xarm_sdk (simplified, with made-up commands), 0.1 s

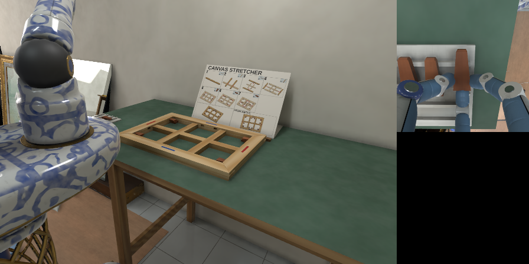R 297 373 25, 1 -3 -100, -87 49 -2, 14, tips 0 -19 147, 14 9 147, -9 5 147. Base. Camera -218 -581 404, 79 49 -38, 54 -84 3
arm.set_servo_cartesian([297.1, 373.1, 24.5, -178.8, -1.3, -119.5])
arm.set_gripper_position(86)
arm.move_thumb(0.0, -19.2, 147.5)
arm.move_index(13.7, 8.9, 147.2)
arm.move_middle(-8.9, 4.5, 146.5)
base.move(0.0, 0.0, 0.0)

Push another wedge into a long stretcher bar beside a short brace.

arm.set_servo_cartesian([298.9, 370.9, 41.2, -178.7, -1.7, -120.5])
arm.set_gripper_position(12)
arm.move_thumb(0.0, -18.2, 146.5)
arm.move_index(13.7, 7.8, 146.2)
arm.move_middle(-8.9, 5.3, 146.5)
